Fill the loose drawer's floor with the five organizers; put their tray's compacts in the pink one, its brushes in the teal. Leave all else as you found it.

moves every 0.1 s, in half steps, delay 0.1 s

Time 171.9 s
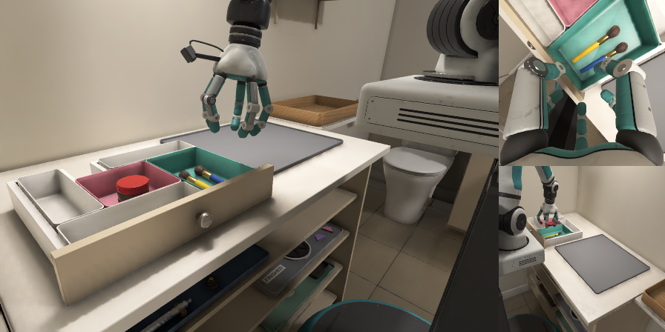C522 R497536390489598487565517574075t500454647i543486647m526536647r473536647l457486647e575400396

R583478496511498489500t500489500i512496500m507510500r493510500l488496500
R581478497511498491500t500489500i512496500m507510500r493509500l488496500
R575480497511500491500t500489500i512496500m507509500r493509500l489497500
R556484498508500492500t500489500i511496500m507509500r493509500l489497500
R534490499504500494500t500488499i511497499m507509499r493510499l489497499
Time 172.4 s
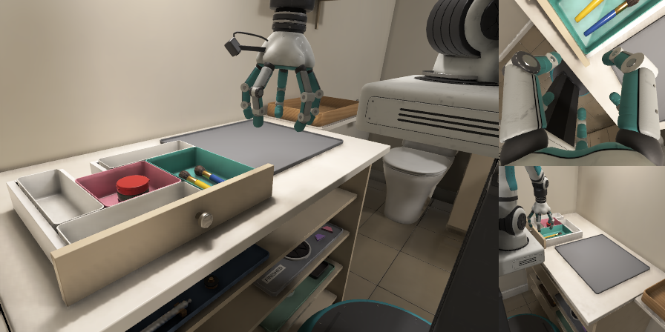C522 R517530389496600496566505575106t500439647i558481647m536550647r464549647l442481647e594396395

R517494499t500488499i511497499m507510499r493510499l489496499
Rt500489500i511497500m507510500r493510500l489496500
Rt500490501i511496500m507510500r493510500l489496500
Rt500492501i511496500m507509500r494509500l489496500
Rt500493501i509497500m505507500r495507500l491497500
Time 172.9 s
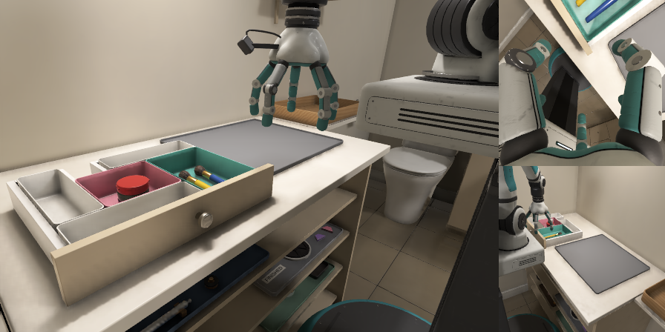C522 R524529389500600499566501575143t500420647i575476647m547564647r453564647l425475647e598396395

Rt500494500
Rt500496499
hold
hold
hold
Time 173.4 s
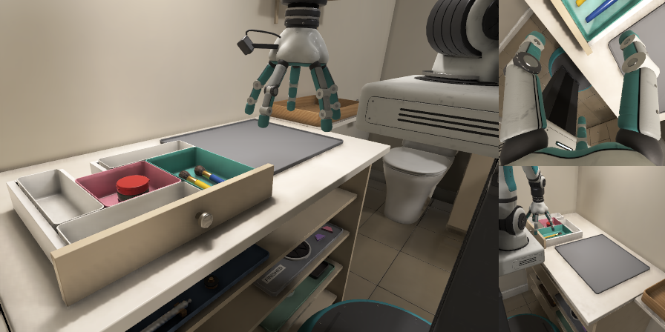C522 R524529389500600499566501575158t500410647i586472647m553573647r447573647l414472647e598396395

hold
hold
hold
hold
hold
